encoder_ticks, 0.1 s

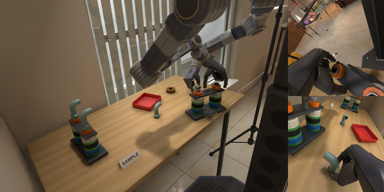R joints 59 58 -114 68 113 -63 -75, 366 -198 29, -36 6 -93, 17 99 0, 9, tips 15 30 124, 16 62 126, 7 45 64, -10 42 57, -21 41 52. L joints 1 43 -82 91 74 -76 -58, 207 -124 135, 0 0 -100, 76 64 0, 52, tips 15 -1 125, 15 -92 126, 6 -44 70, -10 -42 61, -22 -40 56. Torso joints 655. Base. Camera -208 634 534, 70 -54 -46, -65 -76 -9
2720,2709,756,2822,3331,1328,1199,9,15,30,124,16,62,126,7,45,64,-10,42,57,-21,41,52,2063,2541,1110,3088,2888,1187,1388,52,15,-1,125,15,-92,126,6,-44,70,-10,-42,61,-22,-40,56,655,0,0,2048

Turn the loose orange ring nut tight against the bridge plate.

2720,2709,756,2822,3331,1328,1199,0,16,38,122,17,54,123,7,44,65,-10,42,57,-21,41,51,2068,2542,1111,3085,2892,1184,1380,54,15,0,125,15,-93,126,6,-44,74,-10,-41,65,-22,-39,57,655,0,0,2048
